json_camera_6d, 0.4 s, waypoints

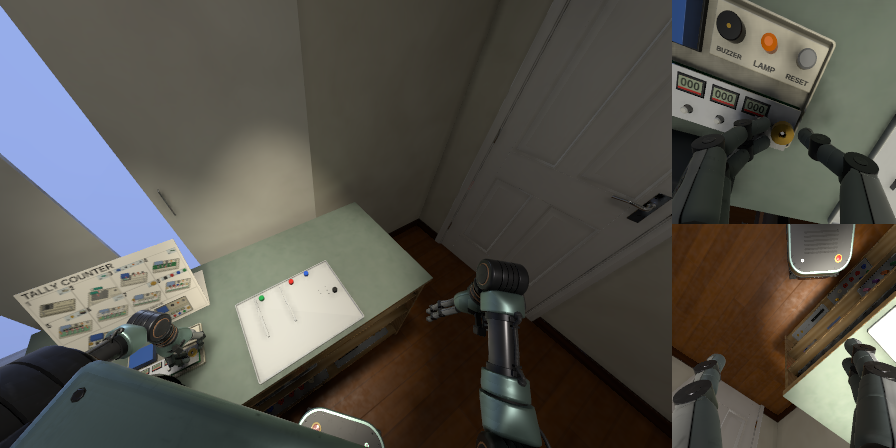R 346 275 639, 0 70 72, -97 -17 16, 126, tips 0 -75 146, 12 74 147, -12 74 147. L -479 423 744, 0 69 72, 70 -52 50, 30, tips 0 24 146, 12 -23 146, -12 -23 147. Base. Head 14 46. Camera 1664, 0 -69 -72
{"right": {"position": [0.346, 0.275, 0.639], "rotation": [-0.235, 0.699, -0.676, -0.972, -0.169, 0.163], "gripper": 0.126, "thumb": [0.000, -0.075, 0.146], "index": [0.012, 0.074, 0.147], "middle": [-0.012, 0.074, 0.147]}, "left": {"position": [-0.479, 0.423, 0.744], "rotation": [-0.716, -0.502, 0.485, 0.698, -0.517, 0.495], "gripper": 0.030, "thumb": [0.000, 0.024, 0.146], "index": [0.012, -0.023, 0.146], "middle": [-0.012, -0.023, 0.147]}, "base": [0.000, 0.000, 0.000], "head": [0.237, 0.801]}

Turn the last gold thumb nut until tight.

{"right": {"position": [0.346, 0.274, 0.640], "rotation": [-0.235, 0.699, -0.676, -0.972, -0.170, 0.162], "gripper": 0.126, "thumb": [0.000, -0.075, 0.146], "index": [0.012, 0.074, 0.147], "middle": [-0.012, 0.074, 0.147]}, "left": {"position": [-0.479, 0.423, 0.745], "rotation": [-0.903, -0.308, 0.301, 0.431, -0.650, 0.626], "gripper": 0.016, "thumb": [0.000, 0.016, 0.146], "index": [0.012, -0.017, 0.146], "middle": [-0.012, -0.017, 0.146]}, "base": [0.000, 0.000, 0.000], "head": [0.237, 0.801]}
